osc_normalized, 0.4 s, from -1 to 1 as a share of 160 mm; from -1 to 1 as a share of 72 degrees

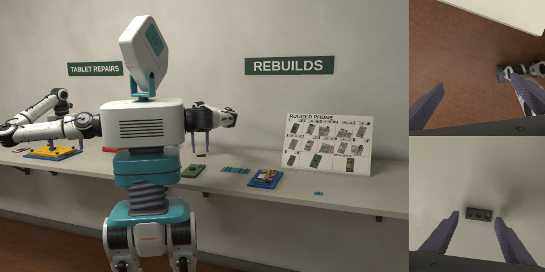R 590 -249 39, 0 0 -100, 5 -100 0, 69. L 269 409 180, 0 0 -100, 0 -100 0, 128. Base. Camera -1397 -172 616, 97 -5 -24, -6 -100 -4

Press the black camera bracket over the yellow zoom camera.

[0.016, -0.015, -0.116, 0.000, 0.000, 0.000, -0.07, 0.000, 0.000, 0.000, 0.000, 0.000, 0.000, -1.00, 0.000, 0.000, 0.000]
